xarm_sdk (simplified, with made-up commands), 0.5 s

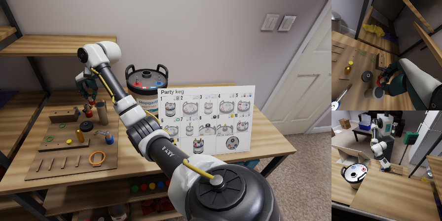R 635 -375 185, 0 0 -100, 93 37 0, 14, tips 15 33 124, 24 61 126, 6 62 125, -10 43 57, -22 41 51. Base. Head -56 38. Camera 84 -76 609, 38 -65 -65, -83 -56 7
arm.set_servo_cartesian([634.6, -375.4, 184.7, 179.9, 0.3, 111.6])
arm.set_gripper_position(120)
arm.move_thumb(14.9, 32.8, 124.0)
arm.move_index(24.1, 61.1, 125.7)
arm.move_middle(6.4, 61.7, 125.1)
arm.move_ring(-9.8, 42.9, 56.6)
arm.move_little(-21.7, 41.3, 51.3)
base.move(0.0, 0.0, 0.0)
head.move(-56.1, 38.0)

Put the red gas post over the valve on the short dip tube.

arm.set_servo_cartesian([585.0, -477.1, 250.2, 180.0, 0.1, 119.4])
arm.set_gripper_position(3)
arm.move_thumb(15.8, 40.6, 121.8)
arm.move_index(23.2, 56.3, 124.3)
arm.move_middle(6.2, 58.6, 123.7)
arm.move_ring(-9.9, 42.6, 56.8)
arm.move_little(-21.2, 41.3, 51.6)
base.move(0.1, -0.2, 0.0)
